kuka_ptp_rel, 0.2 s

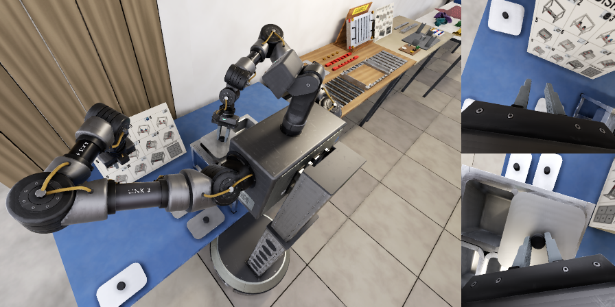R joints 111 8 -101 124 -53 14 -90, 343 20 248, -16 27 -95, 87 50 0, 27. L joints 141 67 -126 130 -81 4 -21, 436 440 303, 31 5 -95, 17 -99 0, 28. Torso joints 744. Base. Camera -166 466 987, 44 -44 -78, -64 -76 7

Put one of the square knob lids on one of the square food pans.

R: PTP_REL {A1 -2.19, A2 -1.00, A3 -1.41, A4 -1.49, A5 0.11, A6 -2.03, A7 -1.61}
R: GRIP(13.2)
L: PTP_REL {A1 0.06, A2 -0.20, A3 0.07, A4 0.24, A5 -0.02, A6 0.06, A7 0.39}
